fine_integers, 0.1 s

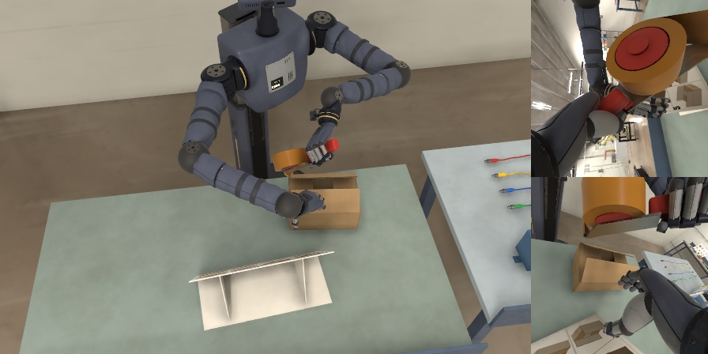R 540 -255 1013, 0 2 -100, -29 96 2, 78, tips 15 1 124, 21 94 126, 4 93 125, -12 94 122, -28 95 107. L 523 -155 1141, 76 -17 -63, 7 98 -19, 0, tips 41 -73 92, 19 -34 75, 5 -33 74, -11 -30 74, -20 -30 77. Base. Camera 1159 -823 2273, -51 35 -79, 62 79 -4
53984,-25453,101323,4643,-31052,-308,7774,1524,56,12426,2084,9361,12558,412,9299,12519,-1240,9406,12165,-2779,9502,10704,52312,-15487,114098,-245,22593,-2497,0,4059,-7312,9230,1927,-3396,7533,512,-3252,7429,-1076,-3034,7405,-2026,-3015,7669,0,0,0

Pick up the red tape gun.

53961,-25428,101369,4644,-31057,-307,7810,1527,44,12485,2080,9356,12560,435,9335,12518,-1242,9470,12158,-2794,9455,10738,50039,-17746,115745,746,21382,-3172,0,3712,-8674,7753,1996,-3461,7258,527,-3383,7076,-1130,-3193,6966,-1657,-2882,6902,0,0,1
